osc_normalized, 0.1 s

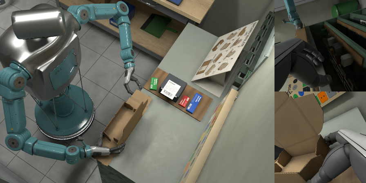R 573 -152 875, 3 96 -28, 100 -3 0, 96, tips 16 -18 120, 22 113 120, 5 112 122. L 521 180 828, 88 -11 -47, 9 99 -7, 39, tips 15 -20 124, 21 -74 125, 4 -74 125. Base. Camera 815 -506 2209, -19 43 -88, 85 52 8

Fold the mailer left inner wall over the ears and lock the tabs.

[0.000, 0.000, 0.000, 0.000, 0.000, 0.000, -0.99, 0.000, 0.000, 0.000, 0.000, 0.000, 0.000, 0.000, 0.000, 0.000, 0.010, -0.005, 0.056, -0.018, 0.003, -0.006, 0.18, 0.000, 0.000, 0.000, 0.000, 0.000, 0.000, 0.000, 0.000, 0.000, 0.000, 0.000, 0.000]
